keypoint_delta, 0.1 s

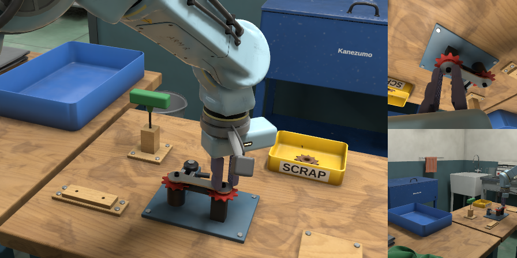R 54 386 544, 0 100 0, -92 0 -40, 16. Camera 1272, 2 48 88, 100 -4 0

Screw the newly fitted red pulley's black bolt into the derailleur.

R502501498489499513509499486
